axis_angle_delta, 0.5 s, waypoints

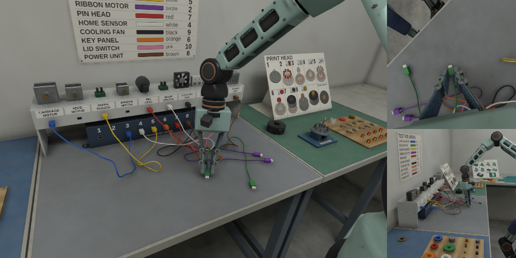R 466 -144 831, -13 12 -98, 65 76 0, 15. Base. Camera 86 258 1263, 66 -58 -49, -63 -77 6

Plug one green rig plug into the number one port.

position: 2.5 2.0 8.4; rotation: 0.13 0.08 -0.99 27.7; gripper: 0.0
base: 0.0 0.0 0.0
